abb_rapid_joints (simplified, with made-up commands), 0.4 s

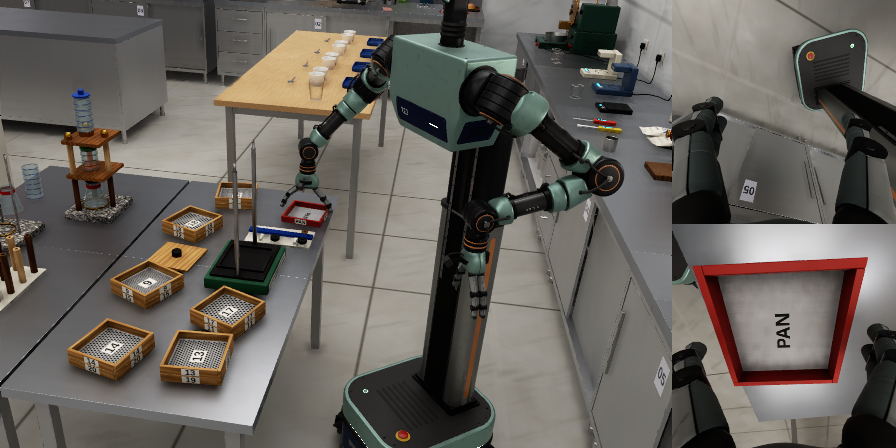R joints -40 55 73 69 -42 22, 156 -599 39, 0 0 -100, 73 -68 0, 126, tips 0 -92 135, 12 91 136, -12 91 136. L joints -59 23 138 12 -77 92, 122 281 163, 0 0 -100, -27 -96 0, 126, tips 0 75 145, 12 -74 147, -12 -74 147. Torso joints 846. Base. Camera 1141 1346 1085, -44 -77 -45, -88 48 4
T_ROB_R: MoveAbsJ [-39.8,54.9,73.1,69.3,-42.1,22.4], v10, fine, tool0;
T_ROB_R: g_MoveTo 126.1;
T_ROB_R: Set_thumb [0.0,-91.8,134.5];
T_ROB_R: Set_index [11.5,91.3,135.7];
T_ROB_R: Set_middle [-11.5,91.2,135.7];
T_ROB_L: MoveAbsJ [-58.7,23.4,137.5,12.1,-77.0,91.7], v10, fine, tool0;
T_ROB_L: g_MoveTo 126.1;
T_ROB_L: Set_thumb [0.0,75.1,145.4];
T_ROB_L: Set_index [11.5,-74.1,146.5];
T_ROB_L: Set_middle [-11.5,-74.1,146.5];
Set_torso [845.6];
Set_base [0.0,0.0,0.0];

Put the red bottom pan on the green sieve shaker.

T_ROB_R: MoveAbsJ [-34.8,50.2,68.0,66.6,-43.4,18.3], v60, fine, tool0;
T_ROB_R: Set_thumb [0.0,-91.6,134.8];
T_ROB_R: Set_index [11.5,90.2,135.7];
T_ROB_R: Set_middle [-11.5,90.2,135.7];
T_ROB_L: MoveAbsJ [-58.7,23.5,137.5,12.1,-76.9,91.8], v10, fine, tool0;
Set_base [0.0,-0.1,0.0];
